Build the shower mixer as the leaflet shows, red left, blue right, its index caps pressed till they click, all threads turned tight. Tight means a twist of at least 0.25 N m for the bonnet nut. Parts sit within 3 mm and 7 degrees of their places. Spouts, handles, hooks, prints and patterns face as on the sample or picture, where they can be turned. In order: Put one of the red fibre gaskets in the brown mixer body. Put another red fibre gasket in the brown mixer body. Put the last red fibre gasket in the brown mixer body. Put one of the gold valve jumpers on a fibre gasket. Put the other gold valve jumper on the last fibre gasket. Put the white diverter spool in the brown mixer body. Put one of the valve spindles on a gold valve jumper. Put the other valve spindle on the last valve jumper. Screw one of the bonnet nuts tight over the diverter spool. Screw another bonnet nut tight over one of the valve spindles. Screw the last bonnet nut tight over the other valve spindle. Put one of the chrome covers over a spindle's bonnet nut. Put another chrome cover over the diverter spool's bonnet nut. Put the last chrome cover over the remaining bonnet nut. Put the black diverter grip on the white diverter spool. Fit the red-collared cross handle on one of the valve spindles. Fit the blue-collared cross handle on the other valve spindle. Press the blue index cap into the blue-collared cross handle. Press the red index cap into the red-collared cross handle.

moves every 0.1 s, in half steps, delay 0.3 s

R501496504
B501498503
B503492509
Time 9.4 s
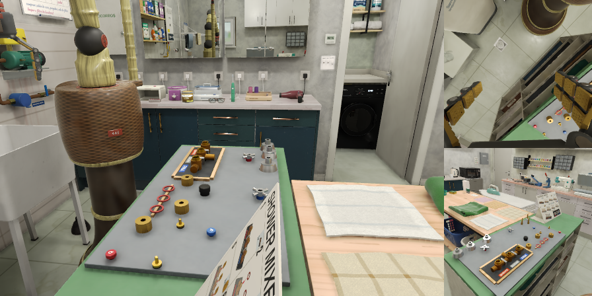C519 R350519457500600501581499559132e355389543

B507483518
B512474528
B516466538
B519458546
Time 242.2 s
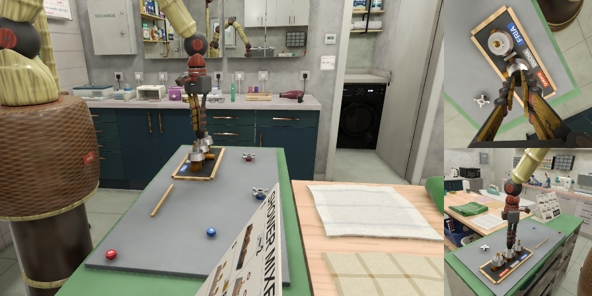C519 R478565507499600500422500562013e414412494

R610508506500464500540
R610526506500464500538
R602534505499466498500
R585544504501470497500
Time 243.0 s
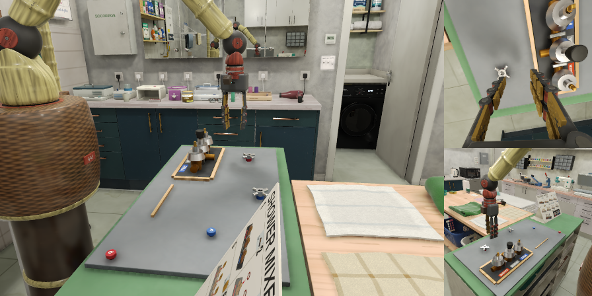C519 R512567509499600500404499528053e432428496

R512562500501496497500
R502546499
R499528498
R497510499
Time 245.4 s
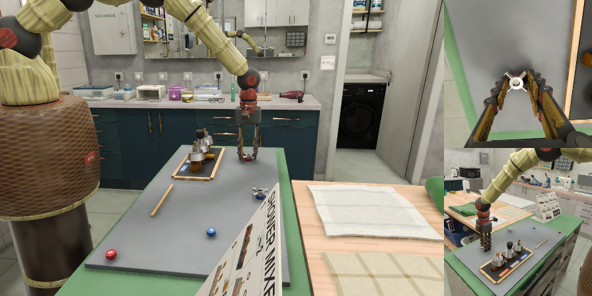C519 R522596509500600500401500517037e445454497

R486446504499508498500
R474428511500512500500
R458418520500520500500
R443420529501528502500
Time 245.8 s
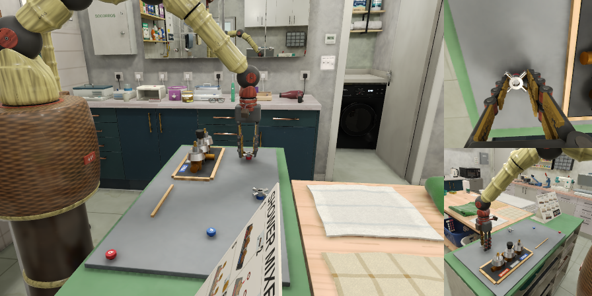C519 R522592510500600500402500518037e444452497

R433432532501534502500
R432442535501536502500
R432452535501538502500
R434460534501538502500
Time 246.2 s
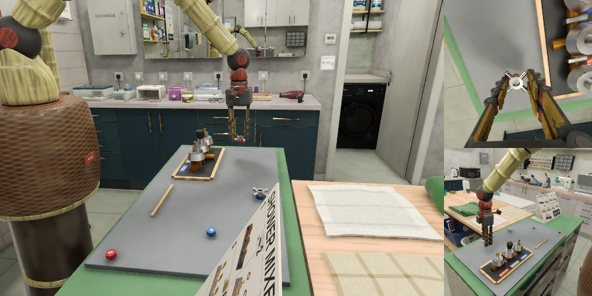C519 R513577514501600500406501534037e436437499

R434464534501536502500
R436468533501534502500
R439472531501532502500
R442478527501530502500
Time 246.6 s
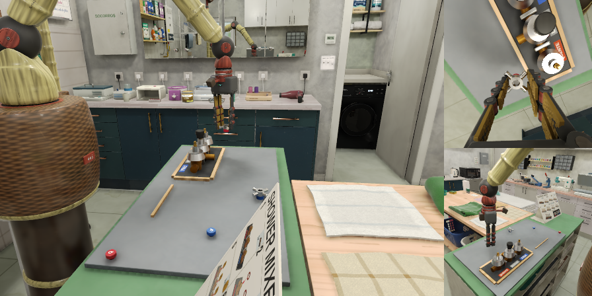C519 R499568522501600500418501557037e427425502

R451488524501526502500
R460498519501520502500
R475506512500512500500
R484510505500506500500
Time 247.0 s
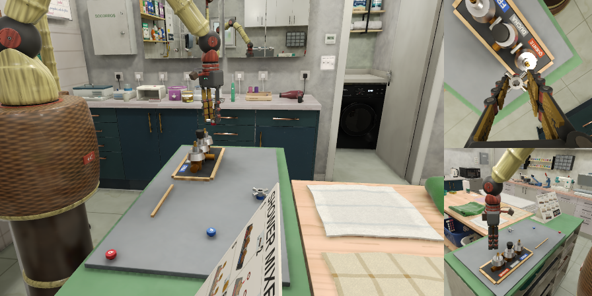C519 R487563528500600500433500574037e418418505

R493506500
hold
hold
hold
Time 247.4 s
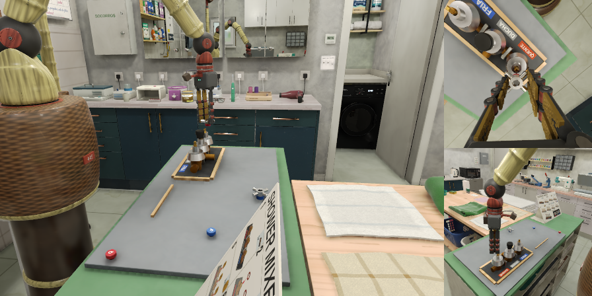C519 R483565531500600500439500579037e416417507

hold
R490498494
R484502488
R483506487
R485508490
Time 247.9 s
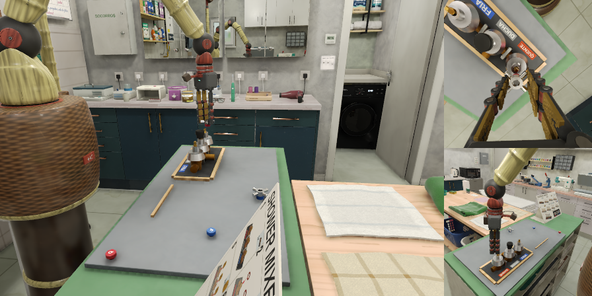C519 R483565530500600500439500579037e416417507

R490510494
R494510497
R496506498
hold
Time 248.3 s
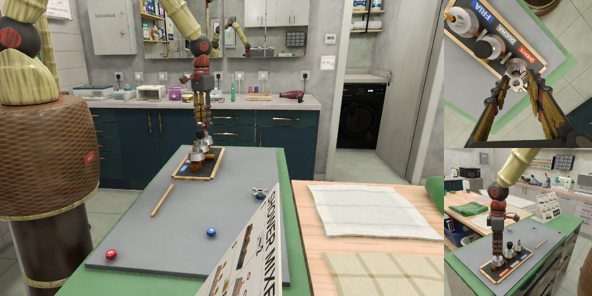C519 R480568529500600500439500579037e416417506

hold
R496498498
R499490498
R504484502
R511478507
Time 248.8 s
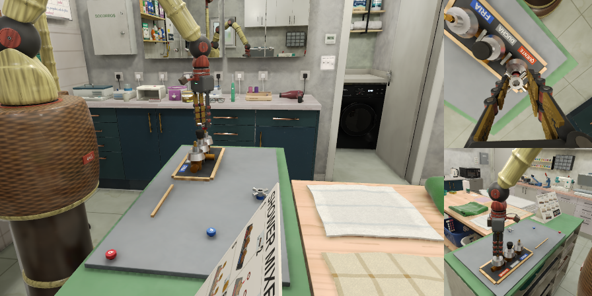C519 R480568529500600500439500579037e416417506

R512482509
R515484510
hold
R498496501
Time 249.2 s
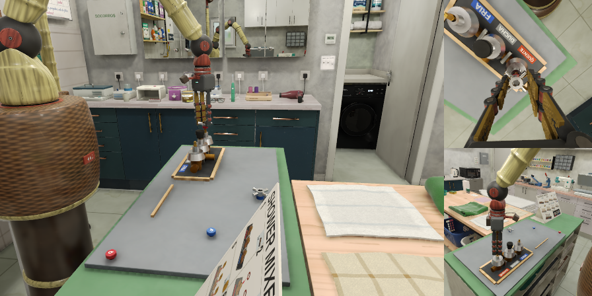C519 R481567529499600499439500579037e416417506

hold
hold
hold
hold
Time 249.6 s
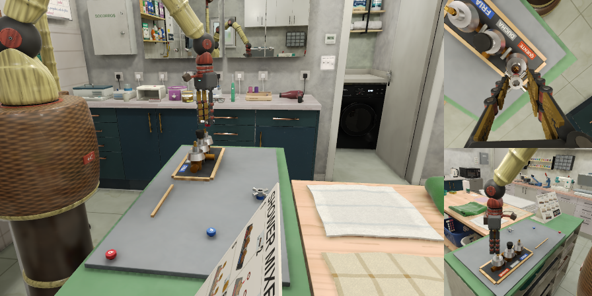C519 R483566531500600500439500579037e416417507

R492498493
R484502488
R482506485
R484510488
R491512492500502500500
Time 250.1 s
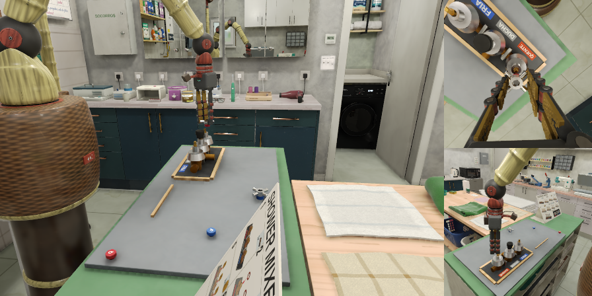C519 R482566530500600500439500579037e416417507

R495510496
R496506498
hold
hold
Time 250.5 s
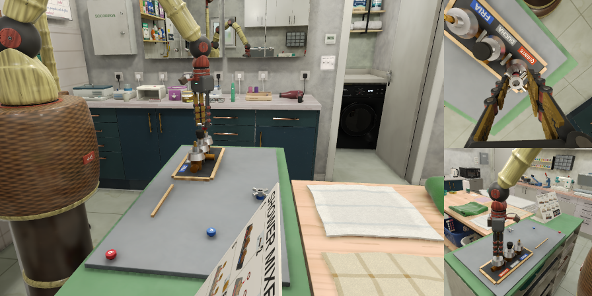C519 R480568528500600500440500580037e416417506

R496506498500500500515
hold
R496504498
hold
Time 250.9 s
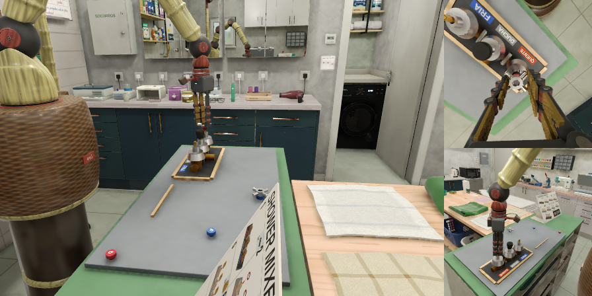C519 R480568528500600500440500580037e416417506

hold
hold
hold
hold
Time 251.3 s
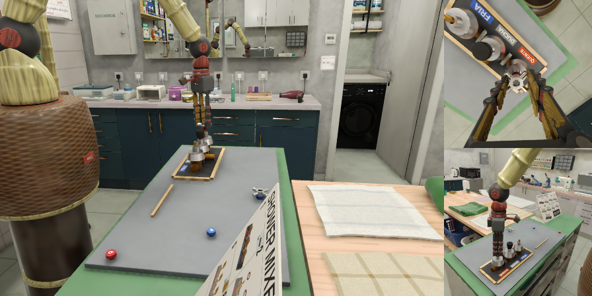C519 R480569528500600500440500580041e416417506

hold
hold
hold
R499492498
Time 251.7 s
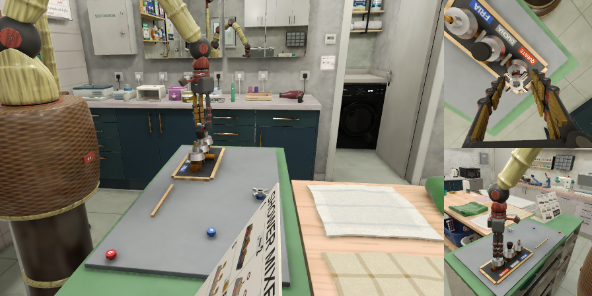C519 R480569528500600500440500580052e416417506

R498484497
R500474496
R500468496500500500460
R500474496
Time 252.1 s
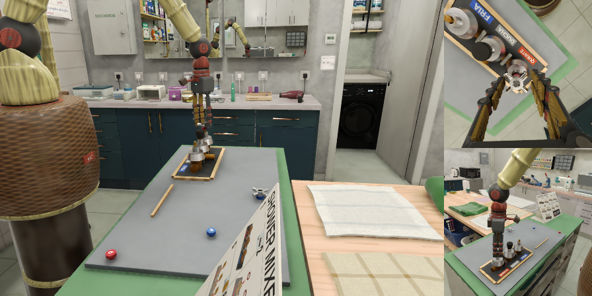C519 R480568528500600500440500580052e416417506

R498484497
R498492497
hold
hold
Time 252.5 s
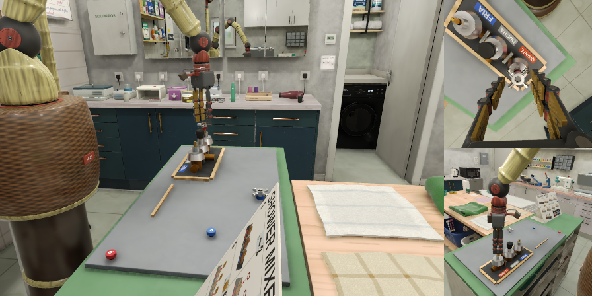C519 R480564528500600500440500580052e414415505

hold
hold
hold
hold
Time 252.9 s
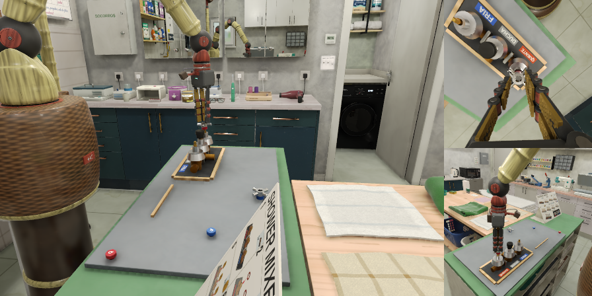C519 R481563528500600500440500580024e414414505

hold
R497504499
R495510499
R492518498
R491520496
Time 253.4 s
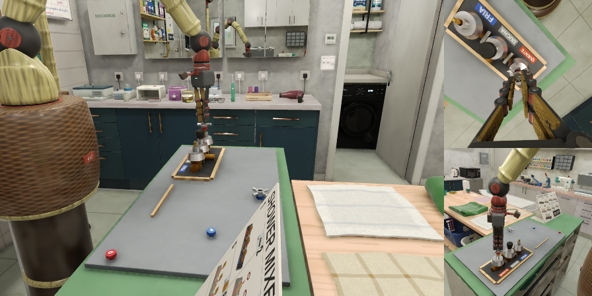C519 R480563528500600500440500580012e414414505

R488530495
R488536495
R488540495
R487542494
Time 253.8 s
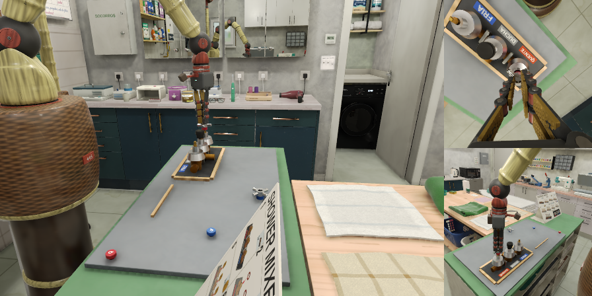C519 R480565528501600500440501580012e415415505

hold
hold
hold
R492512498
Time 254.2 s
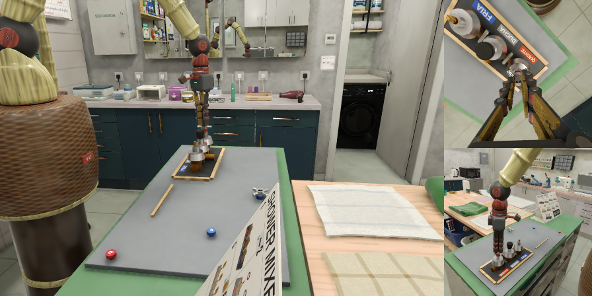C519 R480567528502600500440501580012e416417506

R496490498
R500476493
R504466484500504500500
R513464455502510499500
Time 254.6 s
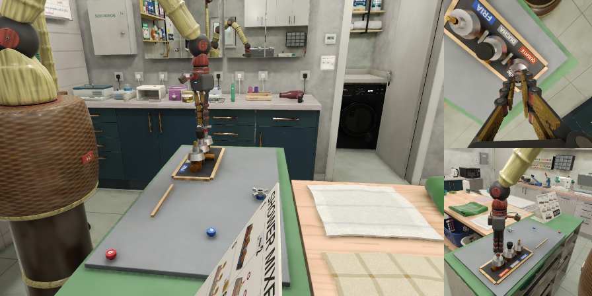C519 R480567528501600500440501580012e416417506

R527470427502516499540
R542482404500522500540
R548496396500526500540
R550504395500526500540
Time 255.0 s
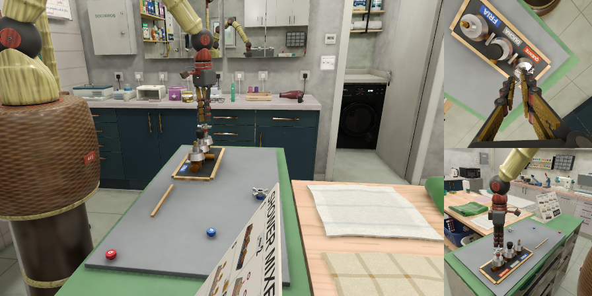C519 R483561522500600500444500583012e414414503

R548508396500526500540
R548510396497526499534
R547514394497526499500
R546514395499524498500
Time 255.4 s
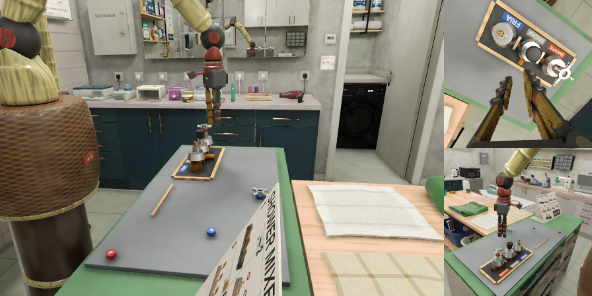C519 R493561501500600501459499591027e419415492

R547516397499524498500
R548518399499524498500
R545522402499524498500
R543524406499524498500
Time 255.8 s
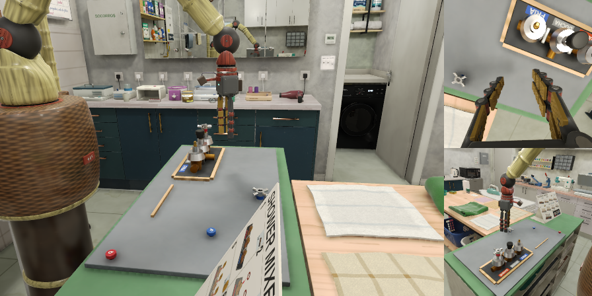C519 R504565480500600501476499597057e426421481

R540524410499522498500
R538528413497520499500
R536532419499520498500
R532538428499518498500
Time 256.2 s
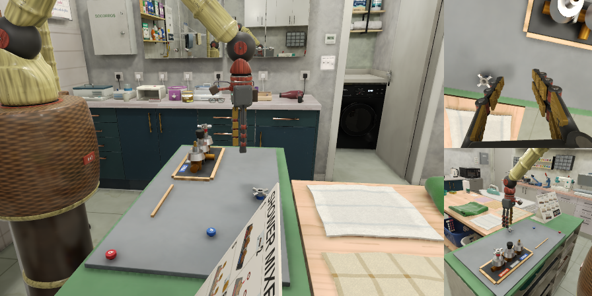C519 R514570460500600501493499600057e433430471

R529544435499516498500
R524548449499512498500
R514550464499510498500
R505538481
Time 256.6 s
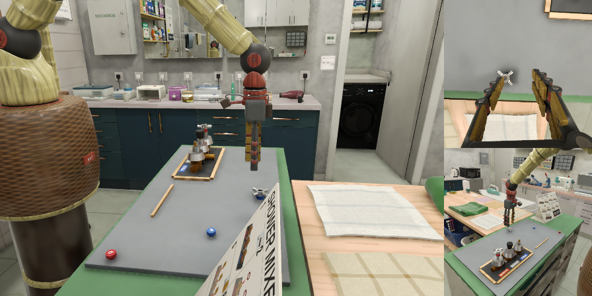C519 R521578444499600500507500600057e439441462

R500524493
R500508500
hold
hold
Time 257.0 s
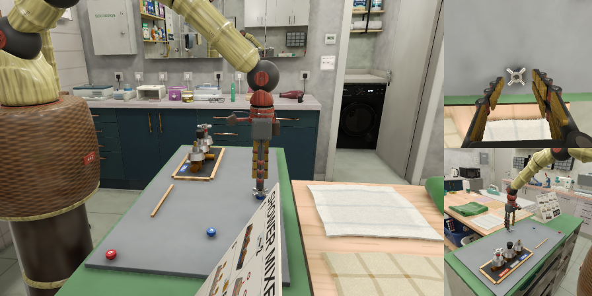C519 R524587437500600500512500599057e443451457

hold
R497506499
R497514499
R497526499500502500500
R498530501500502500471
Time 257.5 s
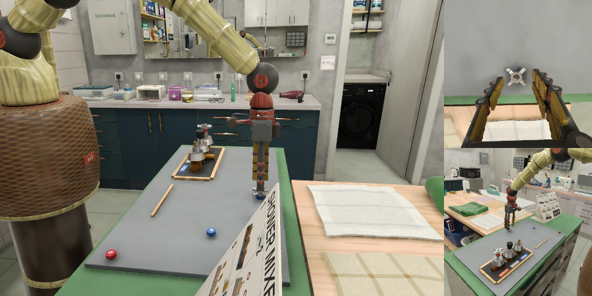C519 R525588437500600500512500599057e443453457

R497526502500502500500
R498512501
R497504499
hold
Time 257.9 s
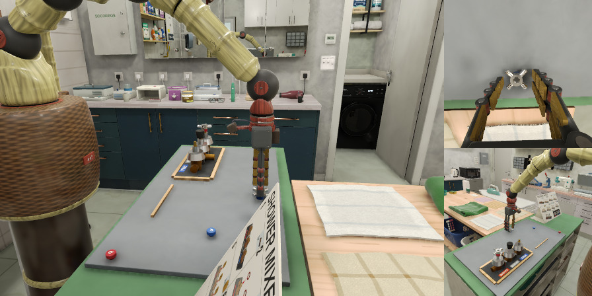C519 R525593437500600500513500599057e444457457

hold
hold
hold
hold
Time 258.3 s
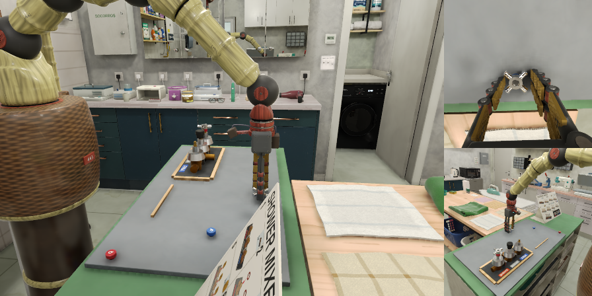C519 R525596437500600500513500599047e445458457

hold
R497496499
hold
hold
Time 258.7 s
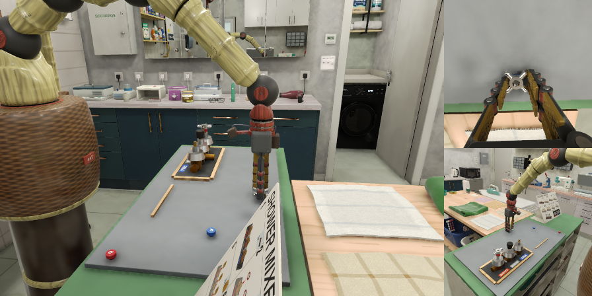C519 R525596437500600500513500599037e445458456

R495486503500502500500
R489472509500504500500
R475456524500510500500
R456446539500520500500
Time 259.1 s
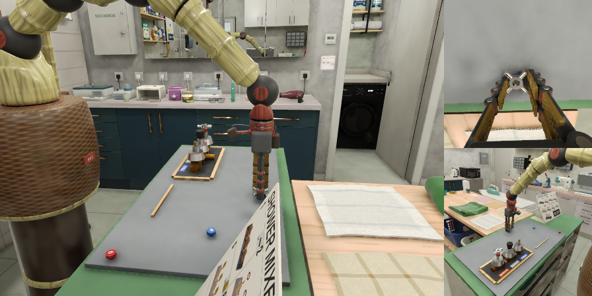C519 R525596437500600500513500599037e445458456

R440442556500528500500
R431444565500532500500
R425450571501532502500
R425454571501534502500
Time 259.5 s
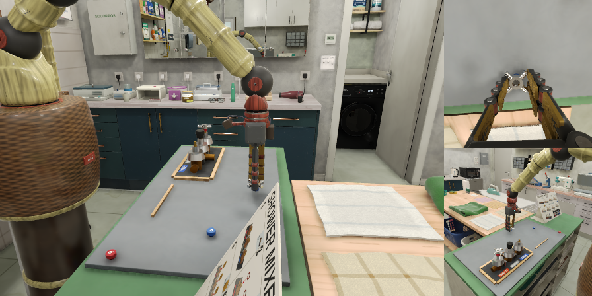C519 R520589442500600500521500598037e441449459

R427456570501534502500
R427456570503534501500
R426458568504534502500
R428460567501534502500
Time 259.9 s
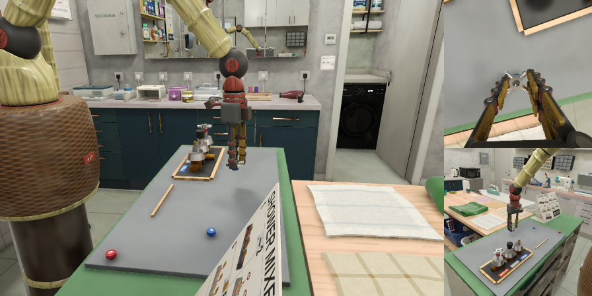C519 R506579456501600499543500590037e433432467

R430464563501532502500
R436468560501530502500
R442474552504526502500
R452482541503522501500
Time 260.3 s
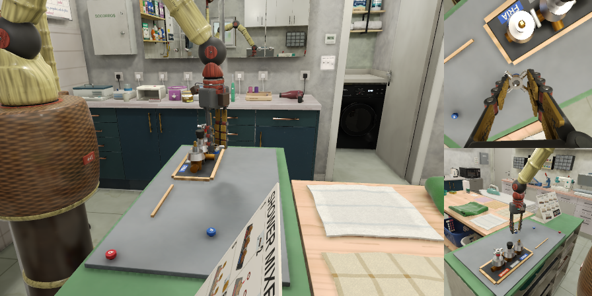C519 R491571470501600499564500577037e423420475

R469490527501516502500
R480498516501510502500
hold
hold
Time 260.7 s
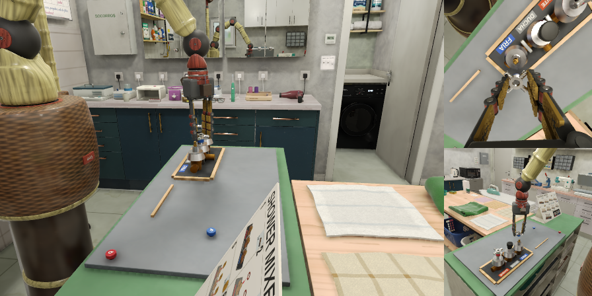C519 R480566481501600500577500564037e414413481

hold
hold
R491498508
R487502514500498500500
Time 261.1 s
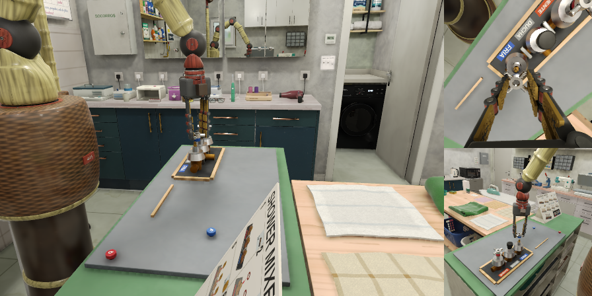C519 R477566484500600500580500560037e414412482

R486506515
R489508509
R492510502
R496510500
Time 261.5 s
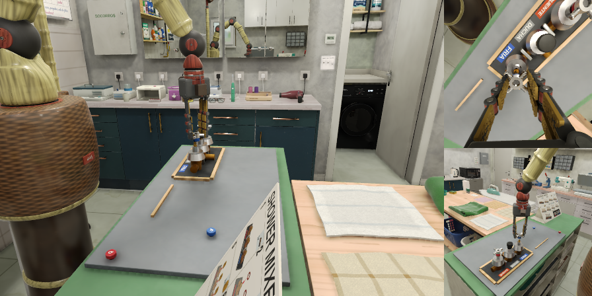C519 R476566485500600500580500561037e413412483

hold
R495506499
hold
hold
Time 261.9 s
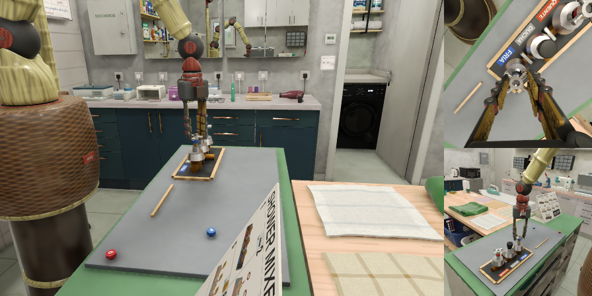C519 R475568487500600500579500561037e414413484

R496504498500500500515
hold
hold
hold
hold
